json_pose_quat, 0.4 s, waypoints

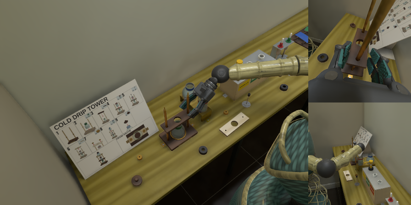R 627 50 922, -21 83 -52, 97 25 0, 55. Camera -29 366 1885, 62 -14 -77, -35 -93 -10
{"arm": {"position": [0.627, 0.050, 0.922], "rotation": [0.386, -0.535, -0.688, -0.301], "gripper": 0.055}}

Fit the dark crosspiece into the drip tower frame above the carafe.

{"arm": {"position": [0.627, 0.050, 0.921], "rotation": [0.390, -0.536, -0.685, -0.303], "gripper": 0.073}}
